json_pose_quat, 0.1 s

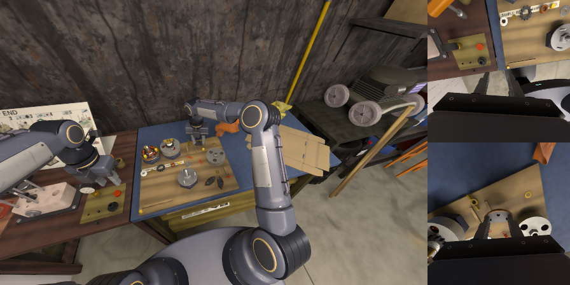R 591 -87 76, 0 0 -100, -30 -95 0, 39. L 372 254 205, 0 0 -100, -25 -97 0, 40. Base. Camera 49 -21 666, 65 -18 -74, -27 -96 0
{"right": {"position": [0.591, -0.087, 0.076], "rotation": [0.001, 0.988, -0.153, 0.000], "gripper": 0.039}, "left": {"position": [0.372, 0.254, 0.205], "rotation": [0.002, 0.992, -0.126, 0.000], "gripper": 0.040}, "base": [0.000, 0.000, 0.000]}

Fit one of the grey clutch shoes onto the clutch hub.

{"right": {"position": [0.563, -0.069, 0.086], "rotation": [0.002, 0.997, -0.080, 0.000], "gripper": 0.035}}
